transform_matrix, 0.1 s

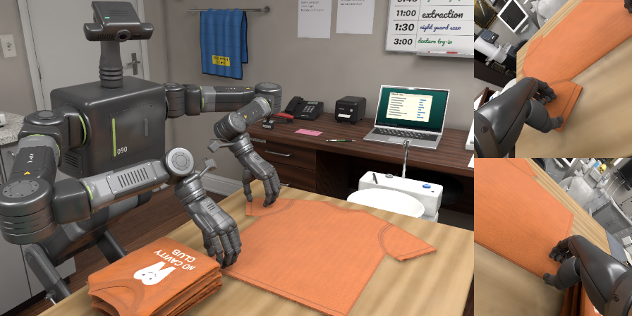R 497 -132 16, 0 1 -100, 100 0 0, 36, tips 15 22 124, 21 72 126, 4 72 125, -12 73 122, -28 75 109. L 419 153 16, 0 0 -100, -100 1 0, 40, tips 15 -19 125, 21 -75 125, 4 -74 126, -12 -75 122, -27 -77 109. Base. Camera 1002 -787 543, -54 77 -34, 82 57 -2
right matrix: 0.000 1.000 0.002 0.497 1.000 0.000 0.005 -0.132 0.005 0.002 -1.000 0.016; gripper: 0.036; thumb: 0.015 0.022 0.124; index: 0.021 0.072 0.126; middle: 0.004 0.072 0.125; ring: -0.012 0.073 0.122; little: -0.028 0.075 0.109
left matrix: -0.007 -1.000 0.005 0.419 -1.000 0.007 0.004 0.153 -0.004 -0.005 -1.000 0.016; gripper: 0.040; thumb: 0.015 -0.019 0.125; index: 0.021 -0.075 0.125; middle: 0.004 -0.074 0.126; ring: -0.012 -0.075 0.122; little: -0.027 -0.077 0.109
base: 0.000 0.000 0.000

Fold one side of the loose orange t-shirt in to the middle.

right matrix: 0.001 1.000 0.001 0.497 1.000 -0.001 0.004 -0.132 0.004 0.001 -1.000 0.013; thumb: 0.015 0.021 0.124; index: 0.021 0.073 0.126; middle: 0.004 0.073 0.126
left matrix: -0.007 -1.000 0.003 0.419 -1.000 0.007 0.004 0.153 -0.004 -0.003 -1.000 0.012; gripper: 0.041; index: 0.021 -0.075 0.126
